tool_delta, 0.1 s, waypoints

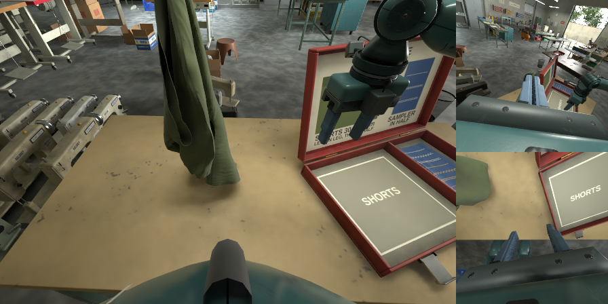R 223 267 314, -1 100 1, 98 1 18, 59. L -105 -15 391, 70 18 69, 70 0 -71, 4. Base. Head 0 45. Camera 572, 0 71 71, 100 0 0

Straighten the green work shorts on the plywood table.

R500500471500501500500 L529500495500500500496 B500500500 E503496
